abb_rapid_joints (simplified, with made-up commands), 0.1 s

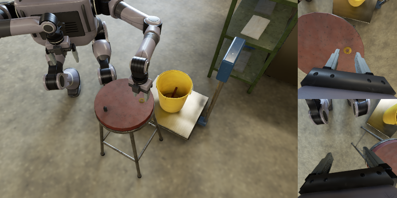R joints 112 5 -89 96 -68 91 -89, 340 29 710, 0 0 -100, 0 100 0, 94. L joints 88 47 -79 70 85 -99 -14, 538 361 624, 0 1 -100, 61 79 0, 49. Torso joints 15. Camera 1127 317 1469, -55 7 -83, 14 99 -1
T_ROB_R: MoveAbsJ [112.0,5.4,-89.1,96.0,-67.9,90.6,-89.1], v10, fine, tool0;
T_ROB_R: g_MoveTo 94.0;
T_ROB_L: MoveAbsJ [88.1,46.7,-79.3,70.4,85.4,-98.6,-14.3], v10, fine, tool0;
T_ROB_L: g_MoveTo 48.7;
Set_torso [15.5];

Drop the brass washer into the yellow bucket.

T_ROB_L: MoveAbsJ [85.2,47.1,-79.5,71.1,84.4,-95.7,-14.1], v200, fine, tool0;
